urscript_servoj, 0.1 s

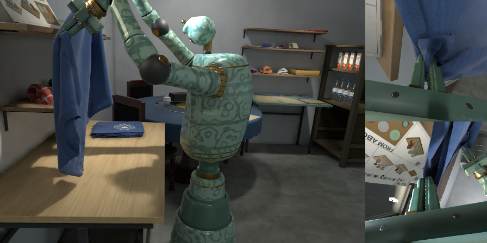R joints 135 -3 -48 25 121 -94 -19, 548 34 1620, 51 75 -42, -81 26 -52, 2. L joints 105 50 -49 92 108 -122 -17, 562 344 1415, 77 -1 -64, -64 -1 -77, 7. Torso joints 390. Base. Camera 210 1304 1397, -5 -96 -26, -100 4 5
servoj([2.3515, -0.0439, -0.8427, 0.4406, 2.1091, -1.6465, -0.3331]) # right
rq_move(251) # right
servoj([1.8403, 0.8805, -0.8575, 1.6007, 1.8870, -2.1219, -0.2940]) # left
rq_move(239) # left
set_torso([0.390])
set_base([0.000, 0.000, 0.0000])

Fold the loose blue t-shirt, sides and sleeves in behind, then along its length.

servoj([2.3509, -0.0424, -0.8425, 0.4432, 2.1096, -1.6466, -0.3310]) # right
rq_move(254) # right
servoj([1.8403, 0.8809, -0.8575, 1.6021, 1.8859, -2.1219, -0.2931]) # left
rq_move(242) # left
set_base([0.000, 0.000, 0.0004])
